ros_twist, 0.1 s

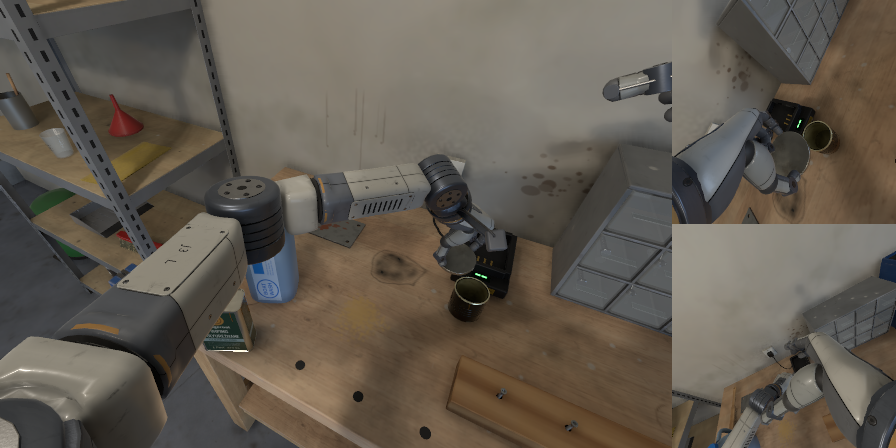R 463 -59 521, 37 78 -50, 86 -49 -14, 96, tips 15 -12 123, 21 106 124, 4 106 125, -13 107 122, -28 104 102. L 596 31 153, 3 8 -100, -82 57 2, 41, tips 15 -8 119, 15 -84 118, 6 -44 68, -10 -42 60, -21 -40 55. Camera 114 39 611, 66 35 -67, 47 -89 0

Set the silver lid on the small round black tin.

right_twist: {linear: {x: 0.000, y: 0.000, z: 0.000}, angular: {x: 0.00, y: 0.00, z: 0.00}}
right_gripper: {position: 0.096}
right_thumb: {thumb_x: 0.000, thumb_y: 0.000, thumb_z: 0.000}
right_index: {index_x: 0.000, index_y: 0.000, index_z: 0.000}
right_middle: {middle_x: 0.000, middle_y: 0.000, middle_z: 0.000}
right_ring: {ring_x: 0.000, ring_y: 0.000, ring_z: 0.000}
right_little: {little_x: 0.000, little_y: 0.000, little_z: 0.000}
left_twist: {linear: {x: 0.044, y: -0.115, z: -0.079}, angular: {x: -0.18, y: 0.13, z: -0.60}}
left_gripper: {position: 0.026}
left_thumb: {thumb_x: 0.000, thumb_y: 0.000, thumb_z: 0.000}
left_index: {index_x: 0.000, index_y: 0.000, index_z: 0.000}
left_middle: {middle_x: 0.000, middle_y: 0.000, middle_z: 0.000}
left_ring: {ring_x: 0.000, ring_y: 0.000, ring_z: 0.000}
left_little: {little_x: 0.000, little_y: 0.000, little_z: 0.000}
